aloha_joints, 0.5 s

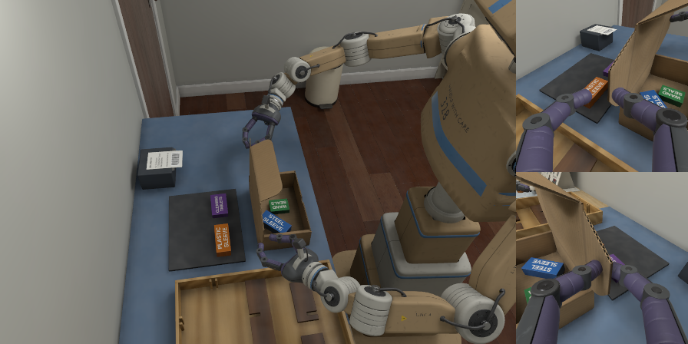R joints 64 29 -71 50 -28 32 140, 616 -129 171, 45 84 -31, 88 -47 0, 0, tips 0 -7 145, 0 8 146. L joints 36 36 -21 74 -50 7 125, 578 221 174, 61 -73 -31, -76 -64 0, 21, tips 0 19 146, 0 -18 146. Torso joints 609. Base. Camera 615 752 1041, -1 -66 -75, -100 3 0
[0.631, 0.626, -0.369, 1.288, -0.881, 0.116, 2.187, 0.16, 0.000, 0.019, 0.146, 0.000, -0.018, 0.146, 1.121, 0.502, -1.247, 0.875, -0.482, 0.565, 2.440, 0.00, 0.000, -0.007, 0.145, 0.000, 0.008, 0.146, 0.609, 0.000, 0.000, 0.000]

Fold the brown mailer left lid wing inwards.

[0.621, 0.557, -0.384, 1.330, -0.833, 0.022, 2.200, 0.08, 0.000, 0.013, 0.146, 0.000, -0.012, 0.146, 1.120, 0.502, -1.246, 0.878, -0.481, 0.563, 2.441, 0.00, 0.000, 0.005, 0.140, 0.000, -0.011, 0.137, 0.609, 0.000, 0.000, 0.000]
